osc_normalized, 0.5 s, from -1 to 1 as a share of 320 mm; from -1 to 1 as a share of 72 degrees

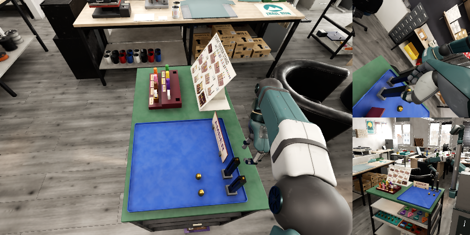R 219 501 210, -23 0 -97, -1 -100 1, 36, tips 15 21 124, 21 72 125, 4 72 125. Base. Head 87 53. Camera -56 248 776, 3 60 -80, 100 -5 0

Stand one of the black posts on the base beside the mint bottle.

[-0.075, -0.035, -0.064, 0.001, 0.012, 0.038, 0.25, 0.000, 0.000, 0.000, 0.000, 0.000, 0.000, 0.000, 0.000, 0.000, 0.000, 0.000, 0.000, 0.000, 0.000]
